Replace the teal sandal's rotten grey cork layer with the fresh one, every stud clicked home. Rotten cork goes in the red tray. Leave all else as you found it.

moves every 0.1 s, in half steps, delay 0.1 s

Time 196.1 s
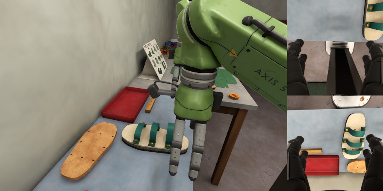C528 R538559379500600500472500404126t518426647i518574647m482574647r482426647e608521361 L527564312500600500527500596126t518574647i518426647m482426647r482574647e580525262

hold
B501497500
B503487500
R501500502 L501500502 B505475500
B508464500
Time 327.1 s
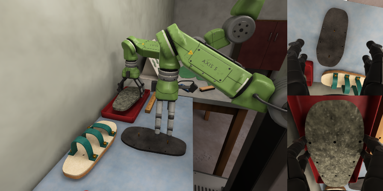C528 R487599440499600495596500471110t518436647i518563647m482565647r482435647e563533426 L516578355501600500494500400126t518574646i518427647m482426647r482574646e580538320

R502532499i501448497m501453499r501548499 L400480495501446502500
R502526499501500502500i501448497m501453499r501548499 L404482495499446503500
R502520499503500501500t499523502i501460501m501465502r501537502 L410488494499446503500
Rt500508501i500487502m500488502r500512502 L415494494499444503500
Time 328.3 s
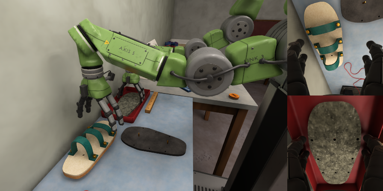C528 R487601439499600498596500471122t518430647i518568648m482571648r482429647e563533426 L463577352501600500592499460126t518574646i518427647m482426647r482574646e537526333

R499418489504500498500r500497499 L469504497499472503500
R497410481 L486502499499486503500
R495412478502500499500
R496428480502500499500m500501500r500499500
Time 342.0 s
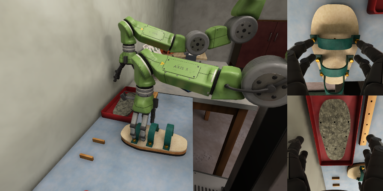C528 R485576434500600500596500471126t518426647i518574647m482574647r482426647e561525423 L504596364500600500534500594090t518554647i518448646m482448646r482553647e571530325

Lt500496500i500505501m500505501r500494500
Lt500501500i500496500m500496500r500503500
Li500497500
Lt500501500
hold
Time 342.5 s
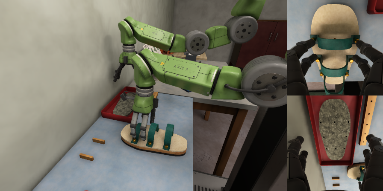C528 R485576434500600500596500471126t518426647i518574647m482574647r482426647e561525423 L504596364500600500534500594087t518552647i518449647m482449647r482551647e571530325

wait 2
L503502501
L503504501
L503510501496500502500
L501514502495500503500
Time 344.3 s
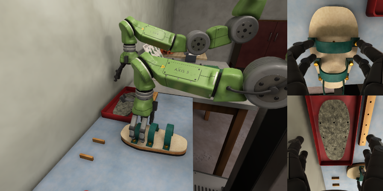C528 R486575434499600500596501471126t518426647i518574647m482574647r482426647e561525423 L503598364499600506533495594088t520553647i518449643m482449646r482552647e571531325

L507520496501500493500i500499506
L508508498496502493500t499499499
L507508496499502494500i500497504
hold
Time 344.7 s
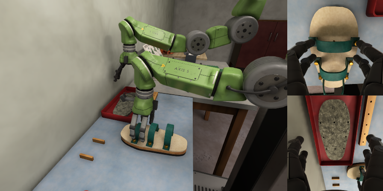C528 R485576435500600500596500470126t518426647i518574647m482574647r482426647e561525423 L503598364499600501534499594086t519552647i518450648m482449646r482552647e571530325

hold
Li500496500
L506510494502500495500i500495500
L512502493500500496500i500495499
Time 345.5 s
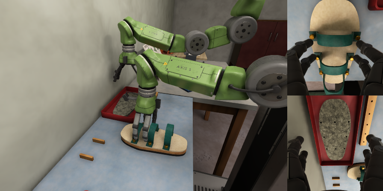C528 R485576434500600500596500471126t518426647i518574647m482574647r482426647e561525423 L509596362500600500533500594090t519551646i518445648m482449646r482552647e578529322

L550502482t500499500i500499499m500502500r500499500
L528504489t500492500i500510500m500512500r500488500
L512506496t500501500i500501500m500502500r500498500
L503510501496500500500t500500501i500504500
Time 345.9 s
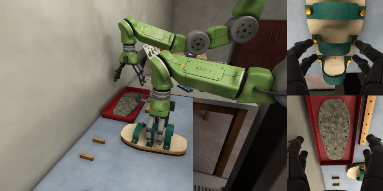C528 R485575434500600500596500471126t518426647i518574647m482574647r482426647e561525423 L518596359500600500533500594079t519545646i518450647m482456646r482545647e583528318

L503514501492500502500t500498501i500508500m500505500r500494500
L503518501488500504500t500499500i500503500m500498500r500501500
Re500498500 L504524500487502505500i500502500r500502500e490516503
L505530497488500502500
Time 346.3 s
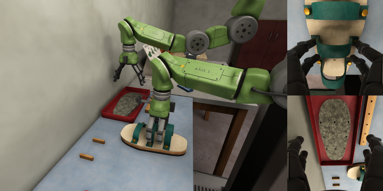C528 R485575434500600500596500470126t518426647i518574647m482574647r482426647e561525423 L517598360497600495533506594076t518546646i518454647m482456647r482544647e582529318

L506534494489500501500t500502501
hold
L503532489494498494500t501504502
L502530487506498490500
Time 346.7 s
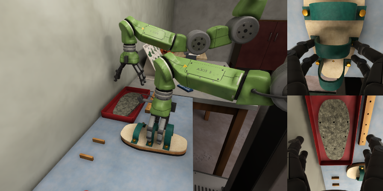C528 R486575434499600500596501471126t518426647i518574647m482574647r482426647e561525423 L518599360494600495534507594076t518544645i518452646m482454646r482546647e582530318

L502528487517500486500t501505502
L503530489522500486500t501504502
L504532491520500487500
Lt500499500i500499505
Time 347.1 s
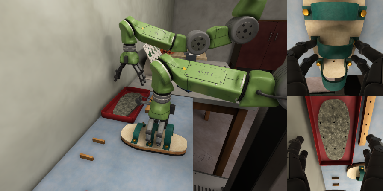C528 R486575434499600500596501471126t518426647i518574647m482574647r482426647e561525423 L517598359499600506533495594079t519549647i518455643m482454646r482546647e585530318

L506532499506500490500t500498499i500498506
L507520501498502492500i500497507
L507508501494502494500i500496506
L506508499497502495500i500495505
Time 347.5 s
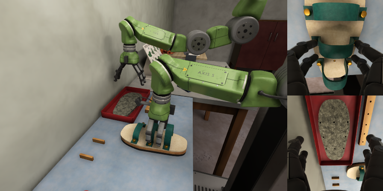C528 R486575434500600500596500470126t518426647i518574647m482574647r482426647e561525423 L517598359498600503533497594076t519547647i518455646m482454646r482546647e584529318

L505510497
Li500494502
Li500494501
L506510494i500494500
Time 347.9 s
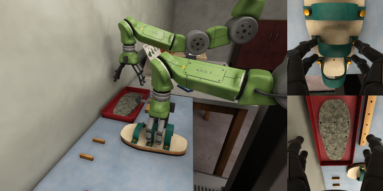C528 R485575435500600500596500470126t518426647i518574647m482574647r482426647e561525423 L517597359499600502534499594076t519547647i518455649m482454646r482546647e583529318

L511502494500500496500
L519494492496498497500i500493499
L540492485
L558494480t500497500i500495498m500503500r500498500
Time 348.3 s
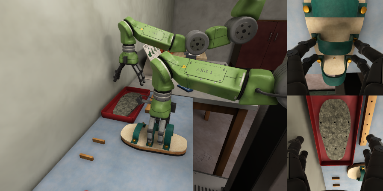C528 R485576434500600500596500471126t518426647i518574647m482574647r482426647e561525423 L520596358500600500533500594082t519547647i518449648m482454646r482546647e587528316

L559498479t500495500i500503499m500505500r500496500
L550500482i500509499r500496500
L529504491t500496500i500511500r500496500
L510506497t500496500i500504500m500507500r500494500
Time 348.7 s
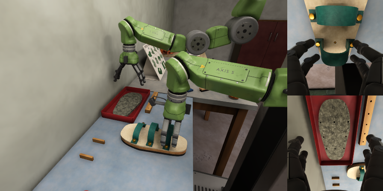C528 R486575434500600500596500471126t518426647i518574647m482574647r482426647e561525423 L531596354500600500533500594073t519543647i518453647m482458646r482543647e594525310

L503510501496500500500t500487498i500514499m500519497r500481497
L503514501490500503500t500499500i500503500m500502500r500498500
L503520501487500505500t500504501i500500499m500493501r500506501
L504526500484500504500t500507501i500498500r500510501
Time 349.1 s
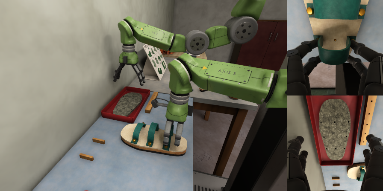C528 R485575434500600500596500471126t518426647i518574647m482574647r482426647e561525423 L531598354498600497533504594059t518535645i518460647m482467646r482534646e592526309

L505534497486500503500t500509502m500495500
L504538495487500500500t501511502
Lt501513504e495554498
L503536489493498495500t501516504i500502500
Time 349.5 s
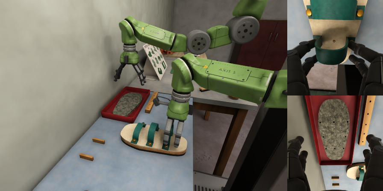C528 R486575434499600500596501471126t518426647i518574647m482574647r482426647e561525423 L531598356494600493534509594059t518532643i518457647m482459647r482541647e591526309

R496502500 L502534487508498489500t502518505
L503532485519500485500t502520505i500503500
L503532489522500486500t502520503i500502501
L506534494520500487500t502516501
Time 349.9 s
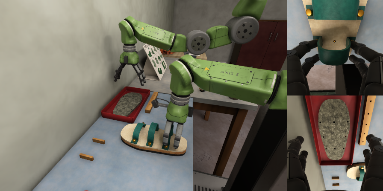C528 R486575434499600500596501471126t518426647i518574647m482574647r482426647e561525423 L531598354499600505534496594067t519544648i518460643m482459646r482541647e596526310

L506532499512500489500t500499499i500499505
L507530501504500491500t499490499i500498507
L508518502494502494500t499489499i500497508
L509506504491502496500i500496508
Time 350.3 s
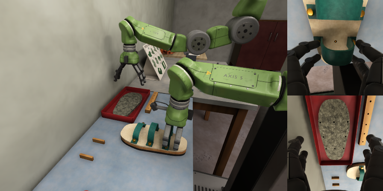C528 R486575434499600500596501471126t518426647i518574647m482574647r482426647e561525423 L531598354499600508533493594068t519546647i518462643m482459646r482541647e596526310

L508506502495500496500
L506510499500500496500i500496504
Li500496502
hold
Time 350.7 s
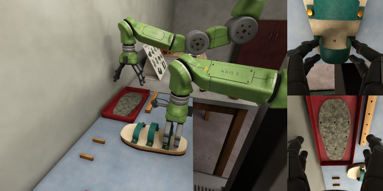C528 R485576434500600500596500470126t518426647i518574647m482574647r482426647e561525423 L531597354499600502533498594065t519542647i518460649m482459646r482541647e595525310

L504512495i500495501
L504504495500500496500i500495500
L505492497495500498500t500502500i500492500m500497500r500503500
L505476497t500508500i500485499m500491500r500508500
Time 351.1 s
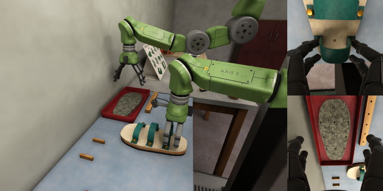C528 R485576434500600500596500471126t518426647i518574647m482574647r482426647e561525423 L531597354500600501534499594067t519542647i518458649m482459646r482541647e594525310

L500458500t500513500i500486498m500486500r500514500e498506501
L483446507t500516500i500486498m500483500r500517500
L461440516t500515500i500486499m500482500r500518500
L443446522t500518499i500485499m500482499r500517499
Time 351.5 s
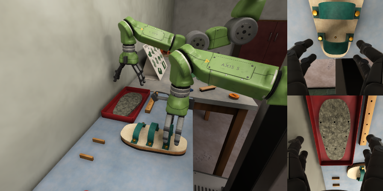C528 R485575434500600500596500471126t518426647i518574647m482574647r482426647e561525423 L529587355499600500534500594100t519558647i518441647m482443647r482558647e591525312

L435454524t500511500i500487499m500486499r500513499
L444464519m500492500
L461474512t499504500i500497500
L483486507t499503500
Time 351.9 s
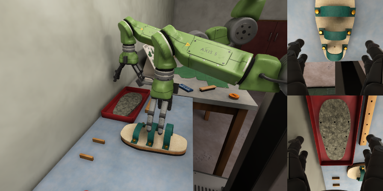C528 R485576434500600500596500471126t518426647i518574647m482574647r482426647e561525423 L516578359500600500534500594126t519572647i518426646m482425646r482573646e581523320

L498494501
Lm500501500
hold
hold
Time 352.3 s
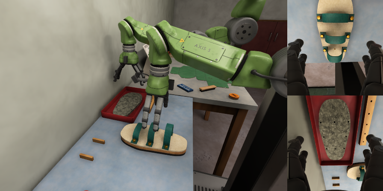C528 R485575434500600500596500471126t518426647i518574647m482574647r482426647e561525423 L515577360500600500534500594126t518575647i518426646m482426647r482574646e580523320

hold
L502502499
L502502499
hold
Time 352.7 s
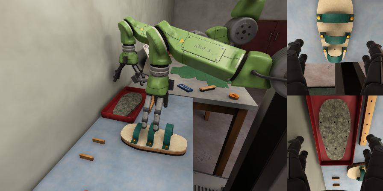C528 R485576434500600500596500471126t518426647i518574647m482574647r482426647e561525423 L515577360500600500534500594126t518574647i518426646m482426647r482574646e580523320

hold
hold
hold
hold
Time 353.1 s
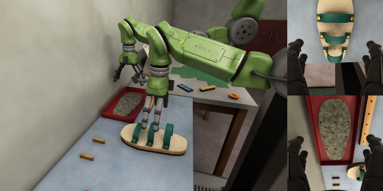C528 R485576434500600500596500471126t518426647i518574647m482574647r482426647e561525423 L515577360500600500534500594126t518574647i518426646m482426647r482574646e580523320

hold
hold
hold
hold
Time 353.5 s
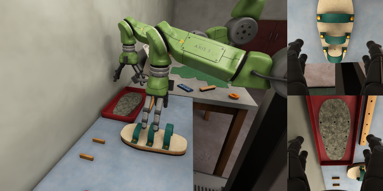C528 R485576434500600500596500471126t518426647i518574647m482574647r482426647e561525423 L515577360500600500534500594126t518574647i518426646m482426647r482574646e580523320

done
